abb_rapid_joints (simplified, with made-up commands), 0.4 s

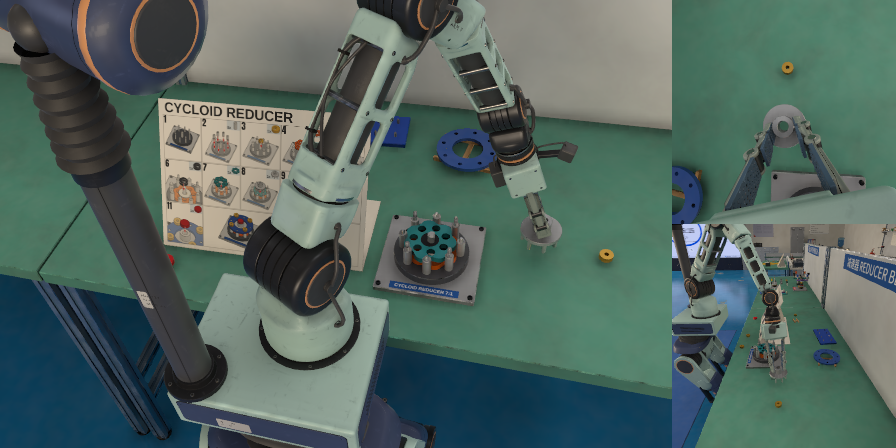R joints 30 32 -3 118 -39 19 78, 414 -321 87, 9 -33 -94, -97 -26 0, 33. Torso joints 374. Base. Camera -479 -244 1024, 64 23 -74, 25 -96 -8
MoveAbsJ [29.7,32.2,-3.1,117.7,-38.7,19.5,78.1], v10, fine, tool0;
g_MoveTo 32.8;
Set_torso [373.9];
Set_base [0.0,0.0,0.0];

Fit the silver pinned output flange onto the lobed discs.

MoveAbsJ [23.5,17.8,-1.6,126.9,-35.6,26.6,82.2], v300, fine, tool0;
g_MoveTo 0.6;
Set_base [0.0,0.1,0.0];
